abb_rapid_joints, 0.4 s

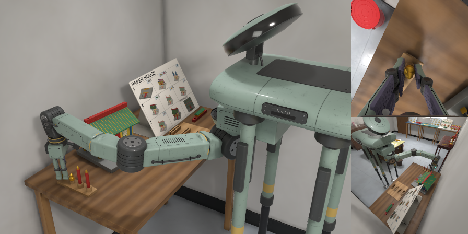R joints -64 96 87 67 86 95 142, 776 318 44, 0 0 -100, 56 -83 0, 18. Torso joints 578. Base. Camera -272 1043 893, 51 -73 -45, -82 -57 -1
MoveAbsJ [-63.6,95.6,86.6,66.8,86.2,95.5,142.3], vmax, fine, tool0;
g_MoveTo 18.3;
Set_torso [578.1];
Set_base [0.0,0.0,0.0];

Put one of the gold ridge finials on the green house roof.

MoveAbsJ [-63.5,96.4,86.1,66.5,85.7,96.2,142.4], vmax, fine, tool0;
g_MoveTo 14.4;
Set_base [-0.1,0.0,0.0];
